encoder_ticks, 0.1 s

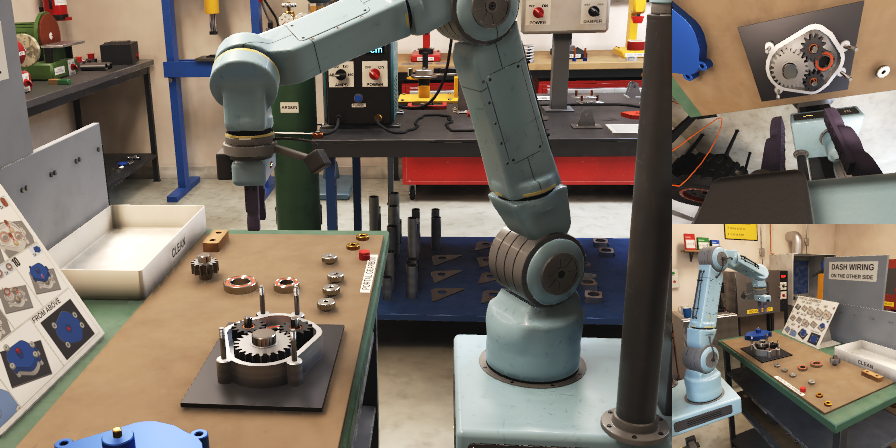R joints -30 12 -3 98 -23 83 -1, 452 201 246, 1 0 -100, 6 -100 0, 40. Torso joints 468. Base. Camera 203 1221 563, 13 -95 -30, -99 -13 -3
1712,2182,2016,3158,1781,2994,2038,40,468,0,0,2048

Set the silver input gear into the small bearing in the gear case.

1752,2186,1999,3135,1775,3027,1974,37,468,0,0,2048
